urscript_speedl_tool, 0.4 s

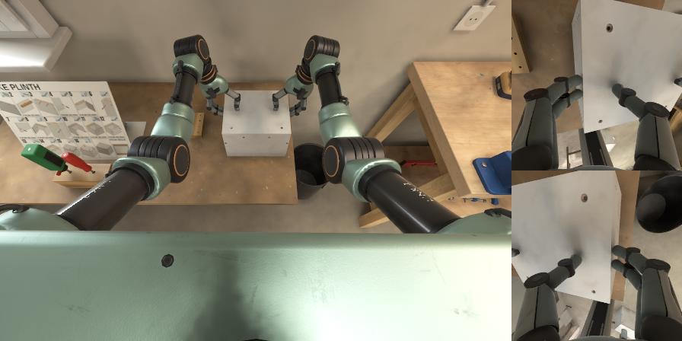R 104 602 524, -29 96 2, 96 29 0, 43, tips 0 -31 145, 12 30 147, -12 29 147. L -100 602 525, 30 96 1, 96 -30 0, 43, tips 0 31 146, 12 -29 147, -12 -29 146. Base. Camera 773, 0 91 42, 100 0 0

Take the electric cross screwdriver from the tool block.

speedl(in_tool([-0.001, 0.007, -0.004, 0.00, 0.00, 0.00]), a=5) # right
rq_move(166) # right
set_thumb([0.000, 0.000, 0.000]) # right
set_index([0.000, 0.000, 0.000]) # right
set_middle([0.000, 0.004, 0.000]) # right
speedl(in_tool([0.001, -0.005, -0.004, 0.00, 0.00, 0.00]), a=5) # left
rq_move(167) # left
set_thumb([0.000, 0.000, 0.000]) # left
set_index([0.000, 0.000, 0.000]) # left
set_middle([0.000, 0.000, 0.000]) # left
set_base([0.000, 0.000, 0.000])
